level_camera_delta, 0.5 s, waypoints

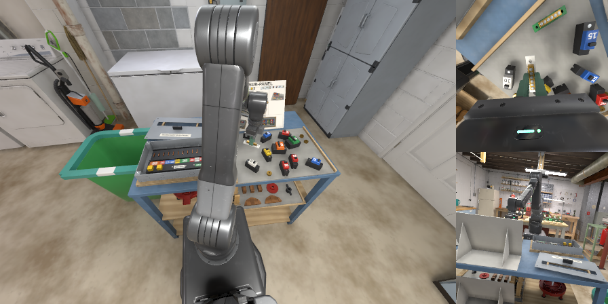R 124 547 569, 0 100 0, 44 0 90, 11. Camera 667, 0 74 67, 100 0 0

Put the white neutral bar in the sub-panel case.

R331484457500470500489
